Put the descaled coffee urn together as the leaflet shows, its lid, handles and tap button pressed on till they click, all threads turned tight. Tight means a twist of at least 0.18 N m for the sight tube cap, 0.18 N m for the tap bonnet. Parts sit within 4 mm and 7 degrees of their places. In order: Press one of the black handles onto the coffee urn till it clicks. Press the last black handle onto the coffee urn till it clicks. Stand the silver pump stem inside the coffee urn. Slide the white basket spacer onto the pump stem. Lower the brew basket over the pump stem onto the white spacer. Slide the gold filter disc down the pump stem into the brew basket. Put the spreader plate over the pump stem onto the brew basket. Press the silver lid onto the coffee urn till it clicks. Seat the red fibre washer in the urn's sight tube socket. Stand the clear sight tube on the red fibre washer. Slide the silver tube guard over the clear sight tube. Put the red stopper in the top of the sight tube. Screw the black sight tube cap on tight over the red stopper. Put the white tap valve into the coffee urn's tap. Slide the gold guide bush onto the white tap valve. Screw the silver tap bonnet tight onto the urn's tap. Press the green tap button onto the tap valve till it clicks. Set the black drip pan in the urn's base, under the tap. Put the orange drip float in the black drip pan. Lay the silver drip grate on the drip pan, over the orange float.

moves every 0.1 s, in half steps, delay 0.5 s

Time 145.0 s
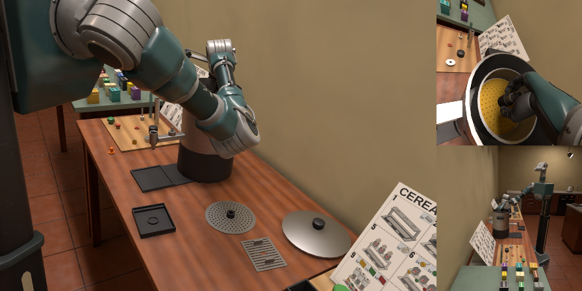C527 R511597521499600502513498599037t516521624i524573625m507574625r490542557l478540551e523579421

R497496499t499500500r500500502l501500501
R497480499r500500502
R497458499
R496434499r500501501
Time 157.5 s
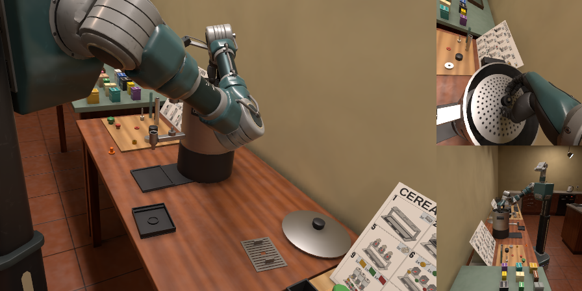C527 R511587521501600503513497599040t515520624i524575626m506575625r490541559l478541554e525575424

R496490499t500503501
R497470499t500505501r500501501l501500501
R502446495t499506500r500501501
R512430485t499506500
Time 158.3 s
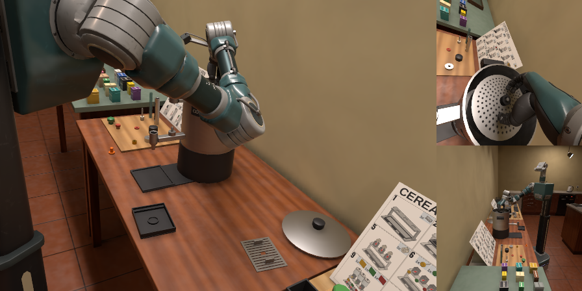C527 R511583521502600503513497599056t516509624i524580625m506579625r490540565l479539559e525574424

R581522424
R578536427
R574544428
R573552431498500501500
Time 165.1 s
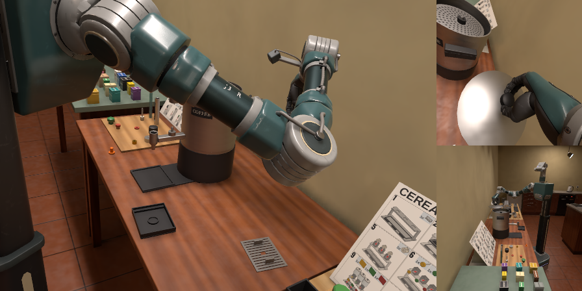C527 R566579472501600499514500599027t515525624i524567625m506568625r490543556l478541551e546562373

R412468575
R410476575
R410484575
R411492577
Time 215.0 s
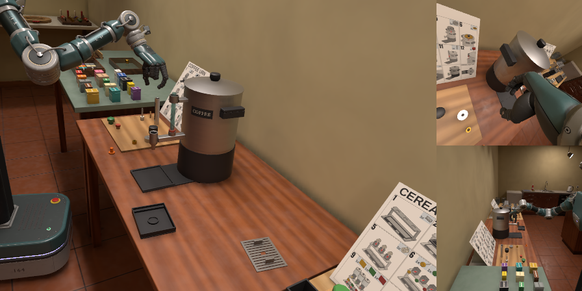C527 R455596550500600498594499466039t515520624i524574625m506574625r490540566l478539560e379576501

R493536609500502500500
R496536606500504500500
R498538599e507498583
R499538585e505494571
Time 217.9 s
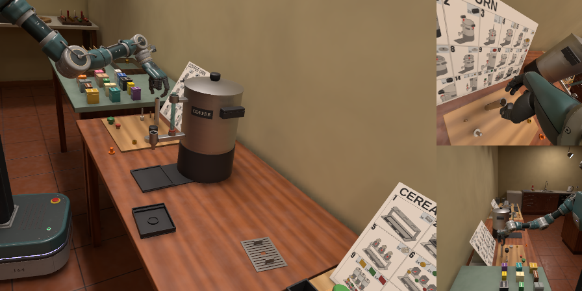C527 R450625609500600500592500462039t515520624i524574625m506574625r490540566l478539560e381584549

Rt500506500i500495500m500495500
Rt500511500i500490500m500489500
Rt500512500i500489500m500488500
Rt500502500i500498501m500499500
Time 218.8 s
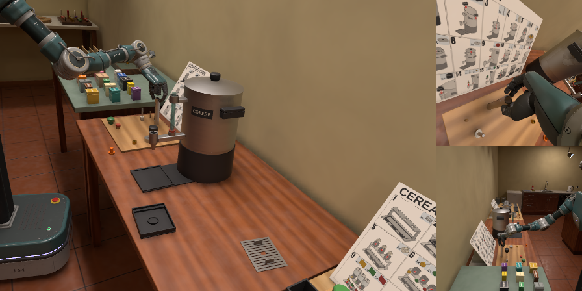C527 R450631609500600500593500462021t515529625i524566625m506565625r490540566l478539560e380586549

R498466501t501513496m499492498
R499444498t501514495i499493498r500500497l500500498
R497426492t501515495i499492498m499491497r500500497l500500498e520482486
R497418474499498496500t501516495i499491498l500500498
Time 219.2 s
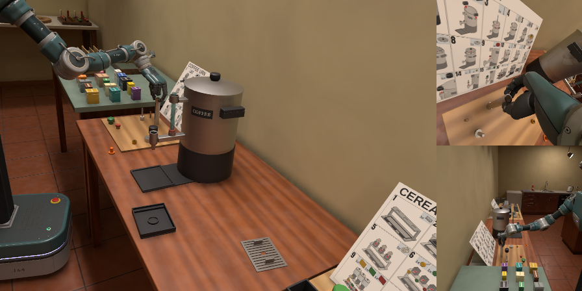C527 R450631609500600500593500462015t516533623i523564625m506564624r490540564l479539557e380586549

R497422450498498494500t501517494i499491497m500491496r500501497l500501498
R497430427497498492500m500490496
R498434413497498491500l500501499
R499438409494498489500t501518494r499501499l500501499
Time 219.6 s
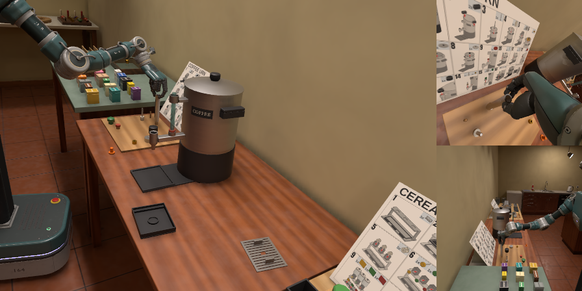C527 R450625608500600500593500462015t516533624i524563625m506563625r490540561l479540554e381585548

R498440407494498489500e501486416
R495440406497498491500e498482413
R497438403497498491500r500502499e494478413
R497440405496498489500e491476416
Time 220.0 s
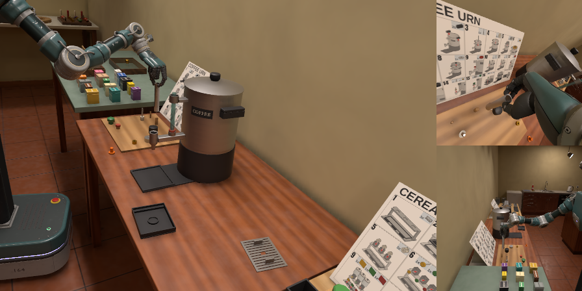C527 R450609599504600499593496463014t516533624i524563625m506562625r490541557l479541552e384583539

R497440405494498489500
R497440405494498489500
R497438405496498489500
R497440405496498489500
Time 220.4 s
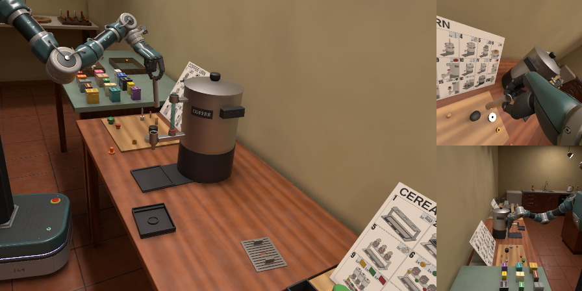C527 R450597580512599496593487465014t516533624i524563625m506562625r490541556l478542551e384581522

R497440405497498491500
R497438405497498491500e465450415
R497438405496498489500
R497438405494498489500
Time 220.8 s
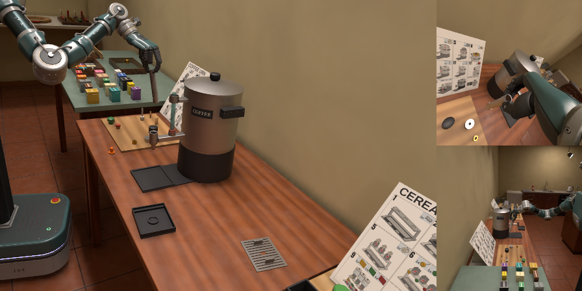C527 R450584560519598493592479467014t516533624i524563625m506562625r490543556l478542551e381576504

R497442405496498489500
R500442406496498489500
R503446409496498489500e440426428
R512454421497498491500e450430444
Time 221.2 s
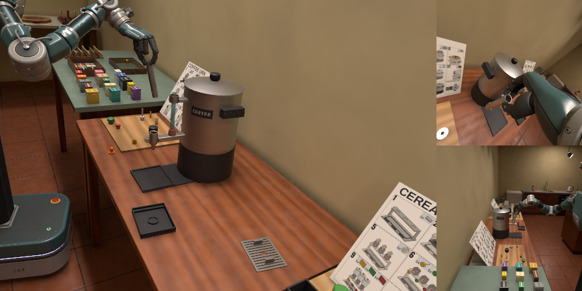C527 R450572540527596492591472470014t516533624i524563625m506562625r490543556l478542551e375568488

R522468437497498492500e463446463
R527484456
R528498477
R521504492
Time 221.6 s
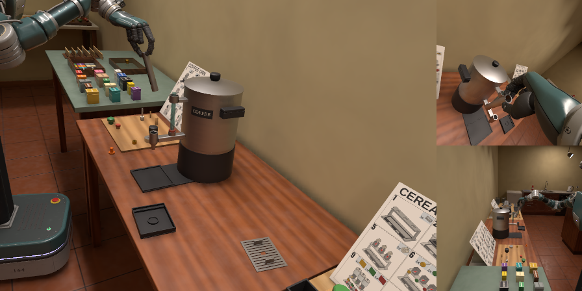C527 R451560520534593489589464472014t516533624i524563625m506562625r490543556l478542551e365556472

R511504500
R503500501t500518494
hold
hold
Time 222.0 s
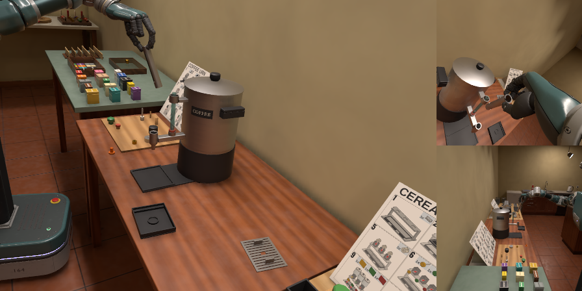C527 R455553506539591488588459474014t516533624i524563625m506562625r490543556l478542551e357545463

hold
R499500504499500498500
R501500508499502496500
R503500509497502497500
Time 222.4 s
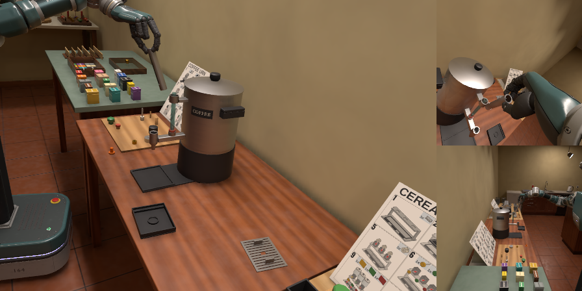C527 R459554505539591488588459474014t516533624i524563625m506562625r490543556l478542551e359547465

R506500511497502497500
R506502511497502497500
R506502511497500497500
R505502509
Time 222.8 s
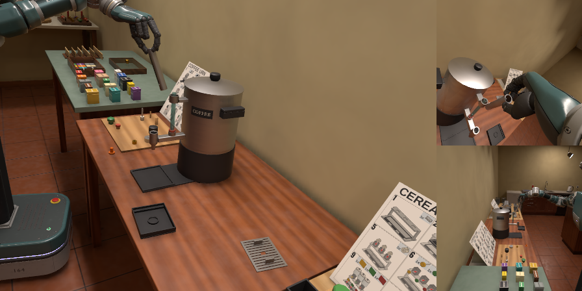C527 R459554505539591488587459474014t515533624i524562625m506562625r490543556l478542551e359547465

R505502509499500498500
R505502509
R506502511
R507500506
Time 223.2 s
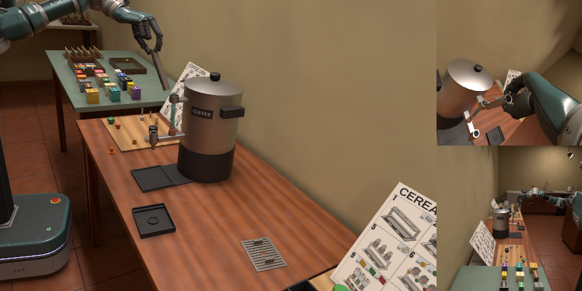C527 R460555507541590486586456474014t515533624i524562625m506562625r490543556l478542551e361550467

R506498504
R504498501
R504498501
R504498499
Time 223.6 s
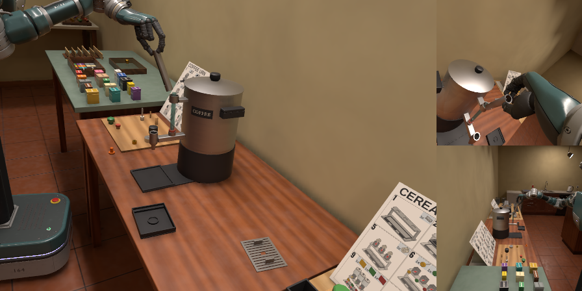C527 R462556508542589485586455474014t515533624i524562625m506562625r490543556l478542551e363552469

R504498501
R504500501
R504500501
R504500499
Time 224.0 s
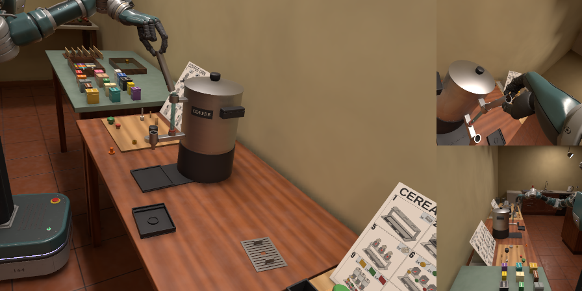C527 R464556509542590485586455474014t515533624i524562625m506562625r490543556l478542551e364553470

R502500499i498492498m500489495
R503500501
R504498501
R508496499501500504500
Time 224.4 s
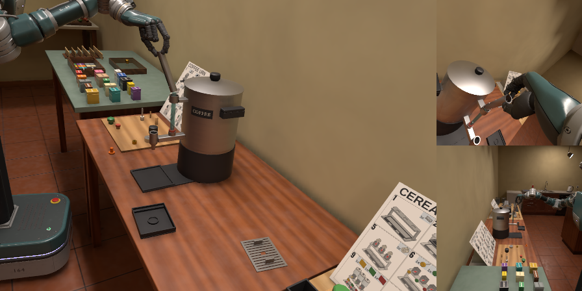C527 R465556508542589485586455474014t515533624i524562625m506562625r490543556l478542551e365554471

R508496497503500508500
R509494497502500512500
R510494498502500512500
R510494498504500511500
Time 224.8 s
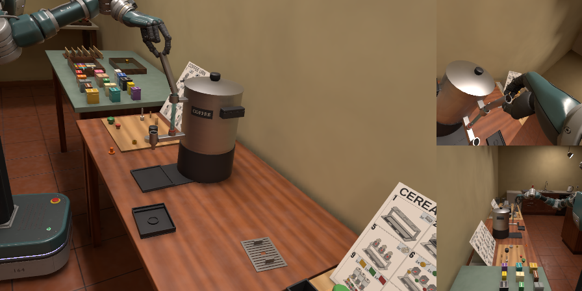C527 R467557508542589485586455474014t515533624i524563625m506562625r490543556l478542551e365554471

R510496498504500511500
R509496497504502511500
R510498498504500511500
R506500500504500511500
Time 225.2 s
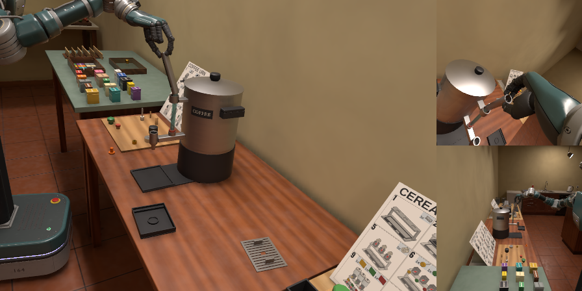C527 R469556507537592486588460473014t515533624i523563625m506562625r490543556l478542551e368554473

R502500499502500510500
hold
R496498501501500502500
R498500501501500504500
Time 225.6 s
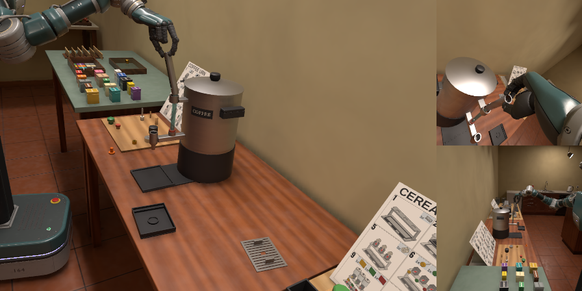C527 R471556506529595489591469472014t515533624i523563625m506562625r490543556l478542551e373553476

R504500501503500508500
R508500499503500509500
R510498498503500509500
R509498497503500509500
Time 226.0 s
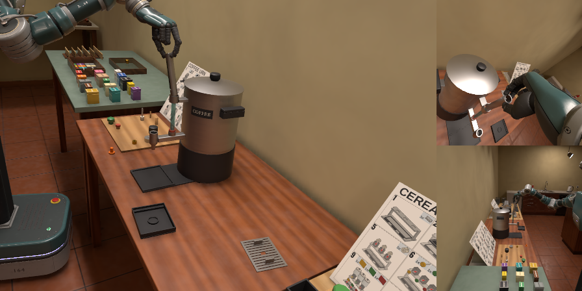C527 R472556506523597490593475471014t515533624i523563625m506562625r490543556l478542551e375553478

R510500498503500509500
R508502499502500510500
R508500497501500508500
R509500497503500508500
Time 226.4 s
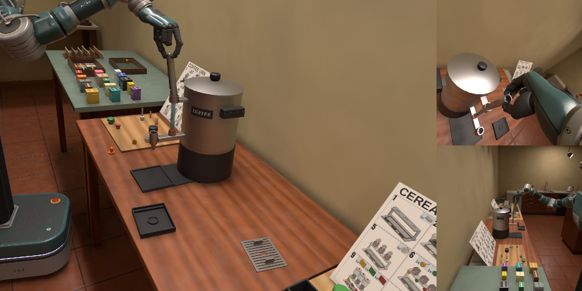C527 R473557505518598492594480471014t515533624i523563625m506562625r490543556l478542551e377553480

R509500497503500508500
R508502499503500508500
R504502501502500506500
hold
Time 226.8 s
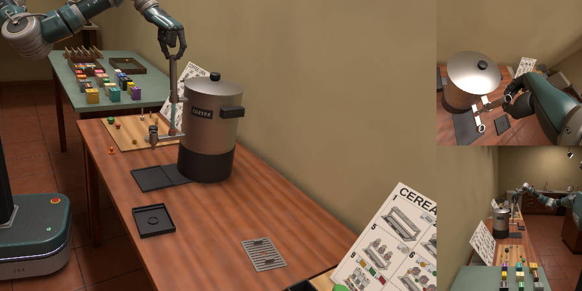C527 R476557504511599494595488471014t515533624i523563625m506562625r490543556l478542551e381552483

R498496501
hold
hold
hold
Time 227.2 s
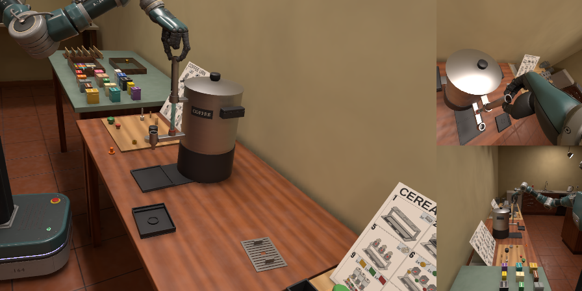C527 R478558503505600496595494470014t515533624i523563625m506562625r490543556l478542551e384550486

R497510503501500502500
R497522503
R497534503
R496542501498500501500
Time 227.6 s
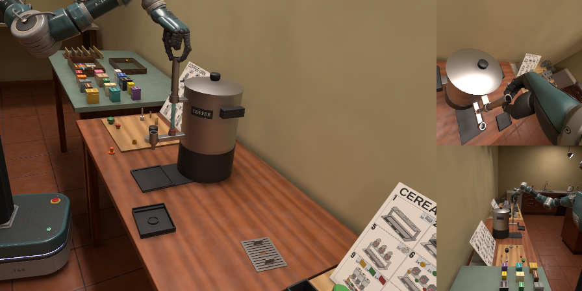C527 R479558503504600497595495470014t515533624i523563625m506562625r490543556l478542551e385550486

R496552501
R496560501
R496560501
R496556501
R496546501
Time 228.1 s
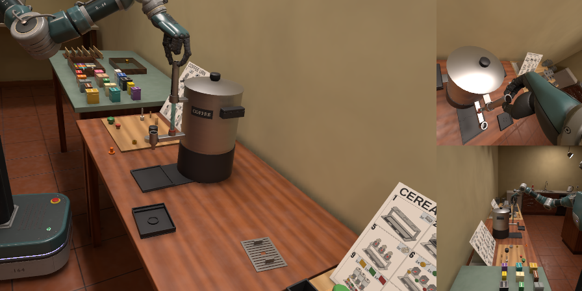C527 R479562504503600497595496470014t515533624i523563625m506562625r490543556l478542551e384552486

R496538501
R498528501
R496522501
R497510503
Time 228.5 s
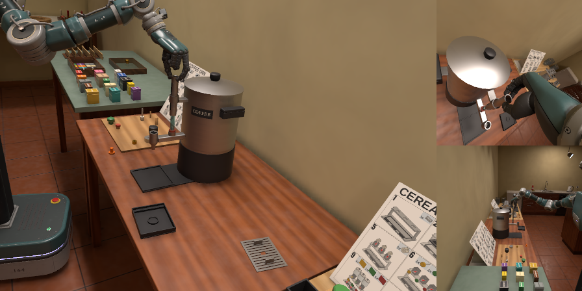C527 R479574504503600496595496471014t515533624i523563625m506562625r490543556l478542551e381556485

R497502503
hold
hold
Rt500509498i499496499m500495498
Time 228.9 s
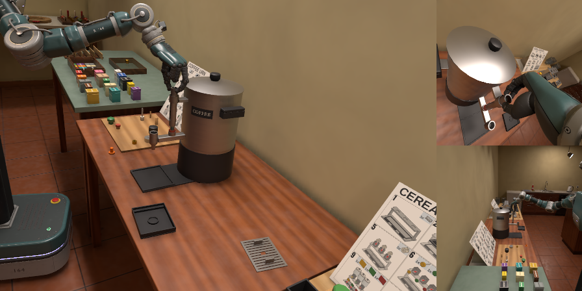C527 R479583503503600496595496471014t515533624i523563625m506562625r490543556l478542551e379559485

Rt500499500i500499500m500499500
Ri500501500m500501500
Rt500499500i500502500m500502500
Rt500499500i500503500m500503500
Rt500498500i500503500m500503500
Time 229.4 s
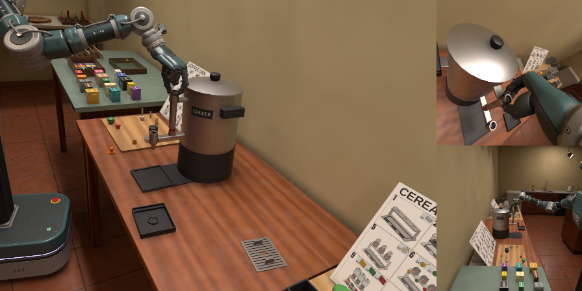C527 R479584504503600496595496471014t515533624i523563625m506562625r490543556l478542551e378560485

Rt500491500i500508500m500508500r500498504l500500502
Rt500490500i500508500m500508500r500499504l500499503
Rr500498507l501498506
hold
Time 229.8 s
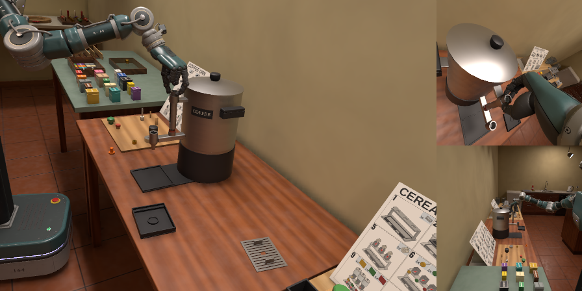C527 R479584504503600496595496471019t515530624i523564625m506564625r490543556l478542551e378560485

Rr500500504l500500503
Rr500500502l500500502
Rr500500502l500500502
hold
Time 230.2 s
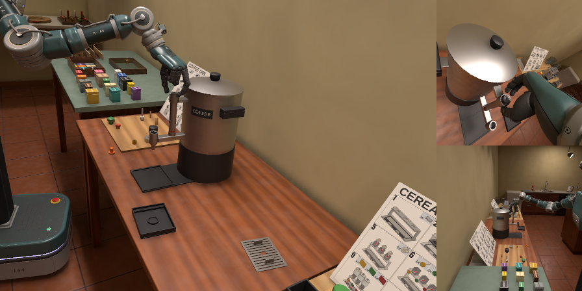C527 R479584504503600496595496471035t515522624i524572625m506572625r490542559l478541553e378560485

hold
Rr500499501l500499501
R496486501
R496466501
R487452516e507482495
R469452537
R447470560
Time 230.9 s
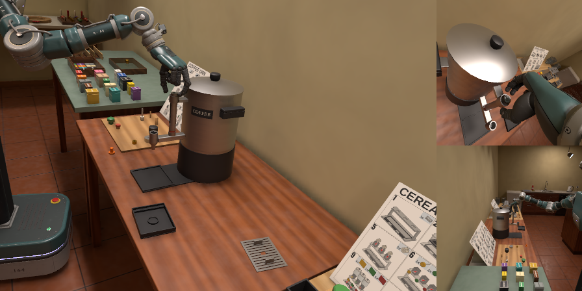C527 R479584504503600496595496471038t515520624i524574625m506574625r490541565l479540559e378560485

R435496577
R429522586503500501500
R432538587
R432548582
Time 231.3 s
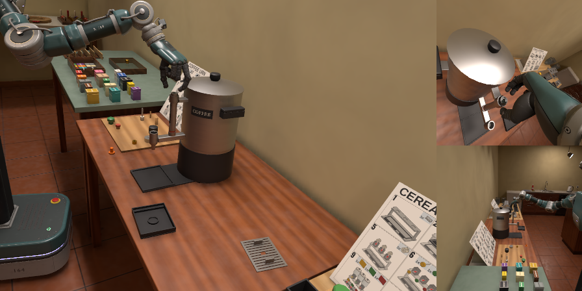C527 R478579504503600496595496471038t515520624i524574625m506574625r490540566l478539560e379558485

R433556580501500502500
R435560577
R438564576501500502500e485536518
R440566573
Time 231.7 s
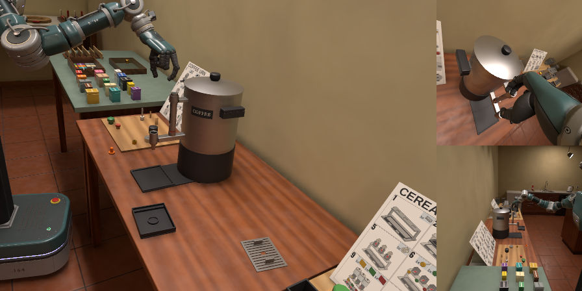C527 R466577518503600497595496471038t515520624i524574625m506574625r490540566l478539560e377561484

R441568573
R441572571
R441574571501500502500
R443574570
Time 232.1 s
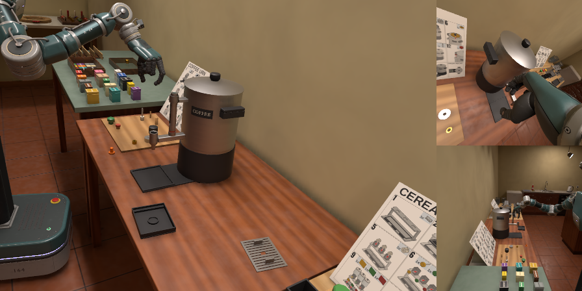C527 R453589535503600497595497470038t515520624i524574625m506574625r490540566l478539560e373569487

R443574570
R443574570
R442574568503498501500e477538536
R444574567e477536536
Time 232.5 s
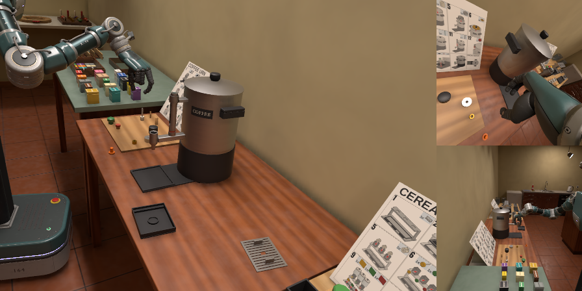C527 R441603549502600498596497471038t515520624i524574625m506574625r490540566l478539560e370577492

R444574567e475536541
R446572567e474534546
R448572562e473532544
R455568553e475526537
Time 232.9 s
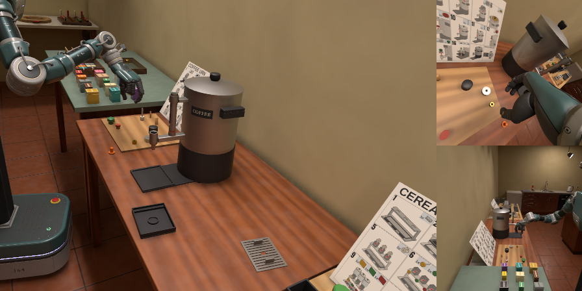C527 R429618563501600498595498470038t515520624i524574625m506574625r490540566l478539560e365587500

R464562541
R476552528
R487540516
R493526505
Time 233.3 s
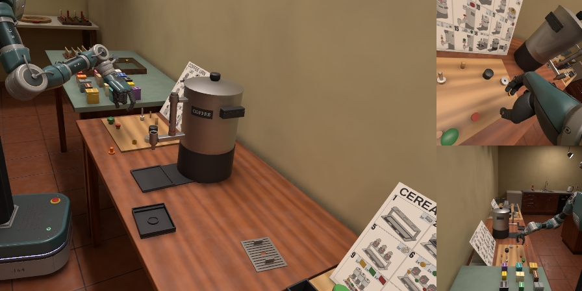C527 R418634577501600499596499471038t515520624i524574625m506574625r490540566l478539560e360594509

R496512501
R498504501
hold
hold
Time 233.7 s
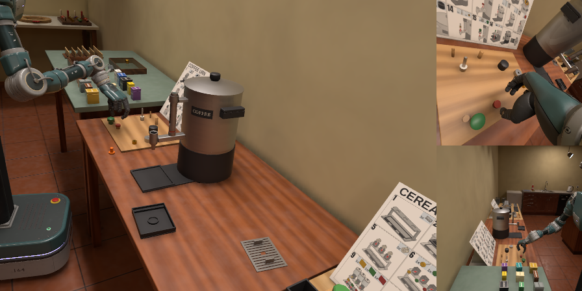C527 R411647585501600499596499471038t515520624i524574625m506574625r490540566l478539560e355599516

hold
R499516503503500501500
R499532503
R496538501
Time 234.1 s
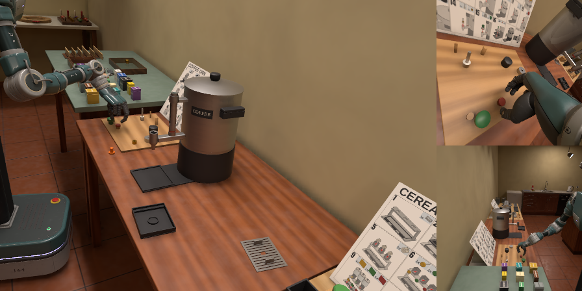C527 R411651586501600499596499471038t515520624i524574625m506574625r490540566l478539560e354600517

R496530501
R497518499500502500500
R498506501
hold
hold
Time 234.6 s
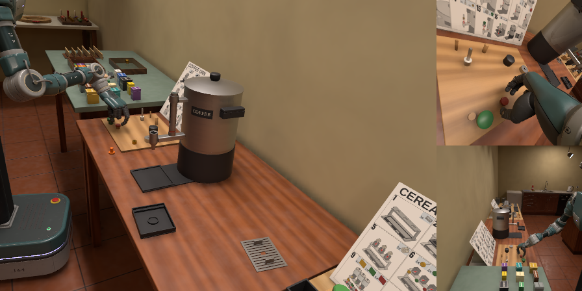C527 R411655586500600500596500471038t515520624i524574625m506574625r490540566l478539560e354600517

Rt500503500i500497500m500497500
Rt500508500i500492500m500492500
Rt500512500i500488500m500488500
Rt500511500i500489500m500489500
Rt501504499i500498499m500498499
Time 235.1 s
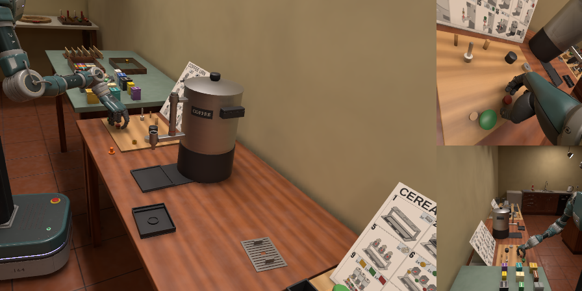C527 R411658586500600501595501470038t515520624i524574625m506574625r490540566l478539560e353600518

Rt501509497i499496498m500496498r500501498l501501498
Rt501515495i499494498m500493497r500500497
Ri499493498m500492497l501501497
R498496501t500508498i500496499m500495498r500500497
R498478501r500500497l501500498
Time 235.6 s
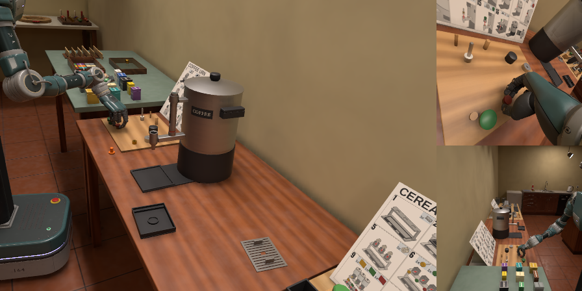C527 R411658586500600501595501470018t515530624i524563626m506563626r490540566l478539560e353600518

R501458497r500500497l500500498e515492488
R513442483r500500497l500500498
R528434466
R542430451t500509498i499495499m500494498r500501497l500501498
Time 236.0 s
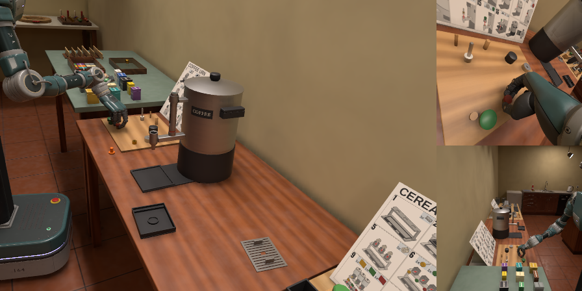C527 R411658586500600501595501470014t515533623i523562625m506563625r490540563l479540558e353600518

R548430440
R552430434e529462447
R556430433r499501498l500501498
R558432432
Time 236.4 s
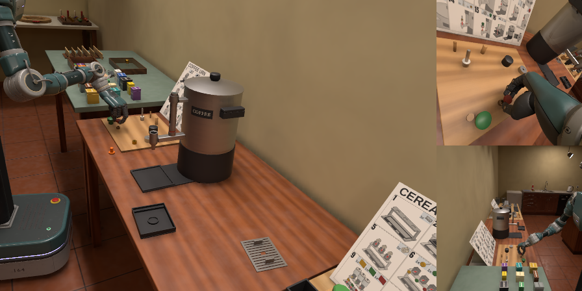C527 R412651585500600501595500470014t515532624i524561625m506563625r490540560l479540555e355599515

R557432430
R556432431t501510497i499496499r500502499
R556432431e523452453
R556434431
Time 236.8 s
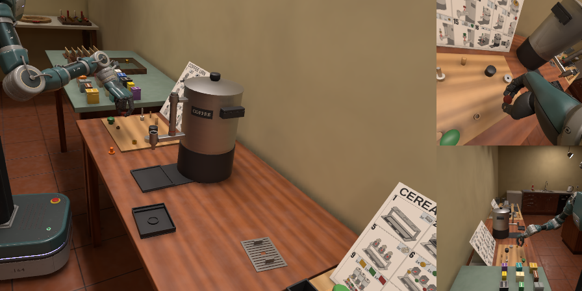C527 R421637573500600501595500470014t515532624i524561625m506562625r490541558l479541553e360593506

R557432430
R557432430
R557432430
R556432431
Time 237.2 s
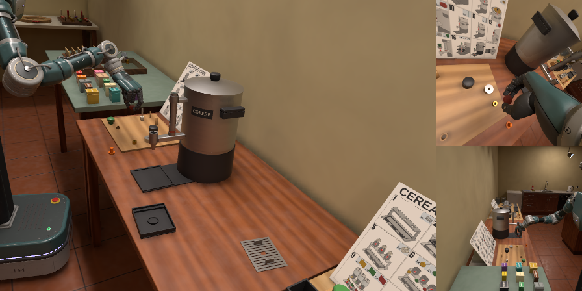C527 R434623559500600501596500470014t515532624i524561625m506562625r490542556l478542551e365585497

R556432431
R556432431
R556432431
R556432431
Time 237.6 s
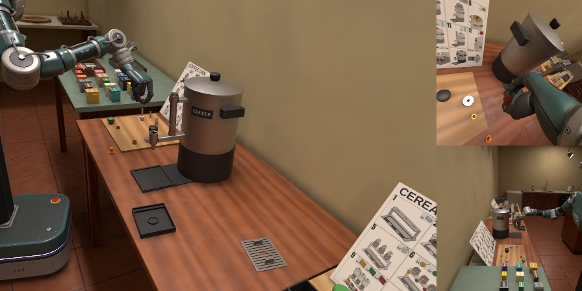C527 R446609544500600500596501470014t515532624i523561625m506562625r490543556l478542551e369576489

R556432431e523458492
R554436431499500498500
R551442435
R546456445t500511497i499495498
